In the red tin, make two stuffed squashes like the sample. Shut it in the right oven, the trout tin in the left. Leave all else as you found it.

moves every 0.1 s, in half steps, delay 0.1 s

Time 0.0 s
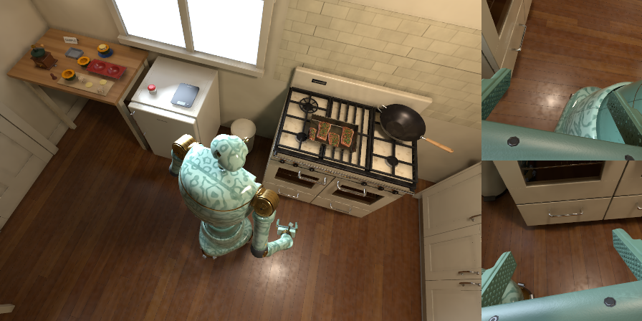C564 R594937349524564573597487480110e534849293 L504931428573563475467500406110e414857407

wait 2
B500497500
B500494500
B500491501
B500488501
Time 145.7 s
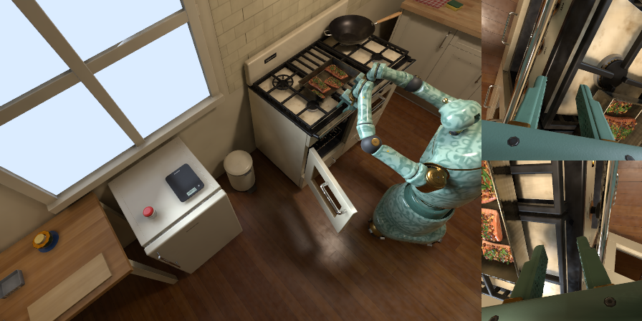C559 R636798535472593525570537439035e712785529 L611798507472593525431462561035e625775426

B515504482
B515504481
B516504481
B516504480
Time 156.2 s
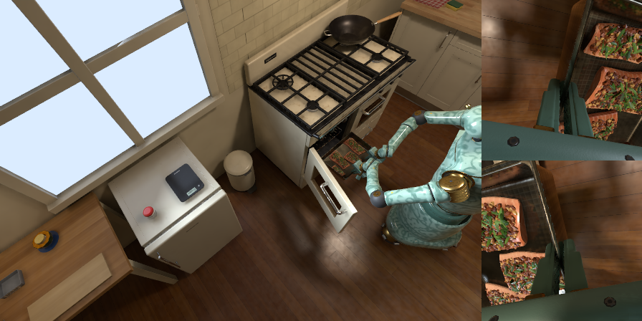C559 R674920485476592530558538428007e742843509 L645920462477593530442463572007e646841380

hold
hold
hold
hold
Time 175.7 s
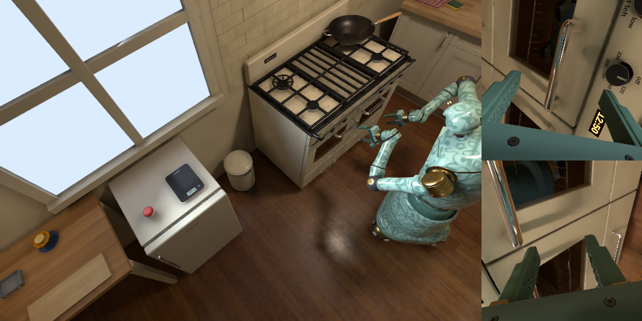C559 R712883542439564547551577461052e801809542 L654857499453564560460423551089e652855408

hold
hold
hold
hold
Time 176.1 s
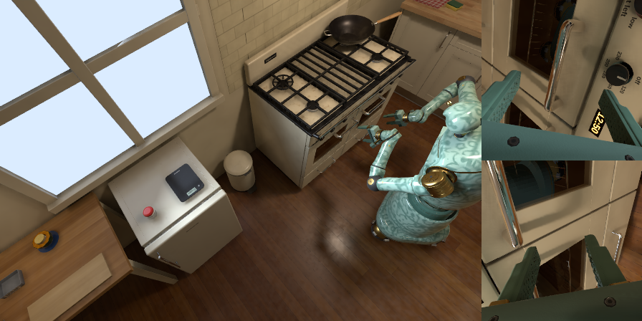C559 R712883542439564547551577461052e801809542 L654857499453564560460423551089e652855408

done
